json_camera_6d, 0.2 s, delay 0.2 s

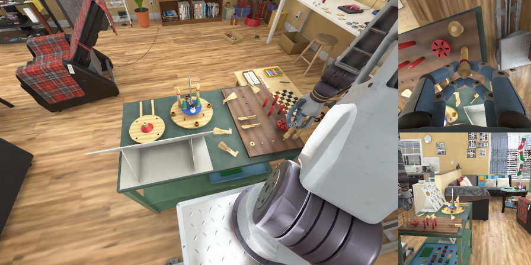R 412 -43 686, -8 56 83, -3 83 -56, 13, tips 18 -15 146, 18 14 146, -18 5 146, -18 -5 146. Base. Camera 703, 0 -57 -82
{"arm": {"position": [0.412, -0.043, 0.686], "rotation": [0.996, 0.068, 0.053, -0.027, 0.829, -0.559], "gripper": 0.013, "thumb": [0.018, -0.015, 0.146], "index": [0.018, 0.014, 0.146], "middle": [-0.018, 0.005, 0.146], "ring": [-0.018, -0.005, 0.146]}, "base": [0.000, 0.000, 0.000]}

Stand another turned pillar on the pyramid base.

{"arm": {"position": [0.346, -0.069, 0.678], "rotation": [0.940, -0.226, 0.254, 0.331, 0.779, -0.532], "gripper": 0.000, "thumb": [0.018, -0.004, 0.142], "index": [0.018, -0.001, 0.140], "middle": [-0.018, -0.009, 0.139], "ring": [-0.018, 0.009, 0.139]}, "base": [0.000, 0.000, 0.000]}
